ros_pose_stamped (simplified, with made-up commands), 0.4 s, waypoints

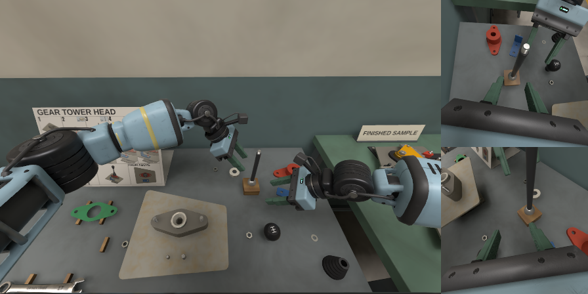R 446 -163 866, 27 63 -73, 91 -41 -1, 60. L 530 -71 914, -15 -59 -79, -97 25 0, 46. Base. Head 0 46. Camera 185 0 1335, 70 0 -72, 0 -100 0
right_pose: {position: {x: 0.4462, y: -0.1635, z: 0.8659}, orientation: {x: -0.781, y: -0.505, z: -0.306, w: 0.205}}
right_gripper: {position: 0.0601}
left_pose: {position: {x: 0.5298, y: -0.0712, z: 0.9140}, orientation: {x: 0.579, y: -0.749, z: 0.198, w: 0.253}}
left_gripper: {position: 0.0456}
base: {forward: 0.0000, left: 0.0000, turn_left: 0.000}
head: {pan: -0.001, tilt: 0.799}

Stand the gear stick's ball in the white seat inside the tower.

right_pose: {position: {x: 0.4553, y: -0.1887, z: 0.8579}, orientation: {x: -0.807, y: -0.466, z: -0.312, w: 0.185}}
left_pose: {position: {x: 0.5299, y: -0.0711, z: 0.9139}, orientation: {x: 0.580, y: -0.749, z: 0.198, w: 0.253}}
base: {forward: -0.0001, left: 0.0000, turn_left: 0.000}
